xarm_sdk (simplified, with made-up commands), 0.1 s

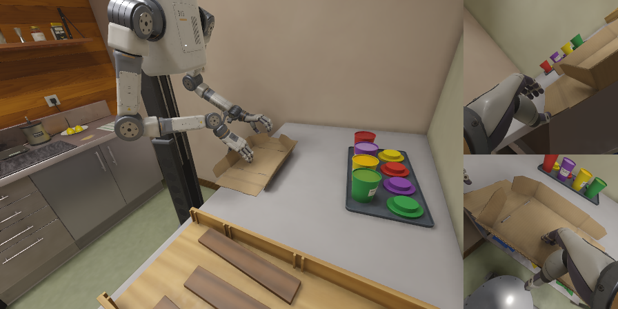R 274 -3 27, -10 25 -96, 99 -3 -11, 96, tips 16 -12 123, 21 105 124, 4 105 125, -12 107 122, -28 104 102. L 337 246 41, 59 -16 -79, -76 21 -61, 46, tips 15 -17 125, 21 -77 125, 4 -78 125, -12 -78 122, -28 -80 109. Base. Camera 609 -816 512, -37 80 -48, 93 36 -13
right.set_servo_cartesian([274.2, -3.0, 26.7, -173.3, -14.2, 86.7])
right.set_gripper_position(850)
right.move_thumb(15.6, -12.2, 123.0)
right.move_index(20.8, 105.0, 124.4)
right.move_middle(3.7, 104.6, 124.9)
right.move_ring(-12.3, 106.6, 121.8)
right.move_little(-28.2, 104.3, 102.0)
left.set_servo_cartesian([337.4, 246.1, 40.6, -142.3, 0.1, -105.0])
left.set_gripper_position(405)
left.move_thumb(15.2, -16.8, 124.5)
left.move_index(21.0, -77.4, 125.5)
left.move_middle(4.2, -77.6, 125.1)
left.move_ring(-12.5, -77.5, 122.0)
left.move_little(-27.8, -80.1, 109.1)
base.move(0.0, 0.0, 0.0)

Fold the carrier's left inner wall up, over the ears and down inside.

right.set_servo_cartesian([267.5, -14.0, 10.8, -170.8, -13.8, 93.6])
right.move_thumb(15.5, -12.5, 123.3)
right.move_index(20.7, 105.3, 124.4)
right.move_middle(3.7, 106.3, 125.6)
right.move_ring(-12.5, 107.1, 121.7)
right.move_little(-28.2, 104.4, 101.9)
left.set_servo_cartesian([338.1, 249.2, 24.8, -141.3, -0.1, -104.0])
left.move_thumb(15.2, -16.4, 124.6)
left.move_middle(4.0, -77.2, 125.2)
left.move_ring(-12.5, -77.3, 122.0)
left.move_little(-27.7, -79.9, 109.1)
base.move(0.0, -0.1, 0.0)
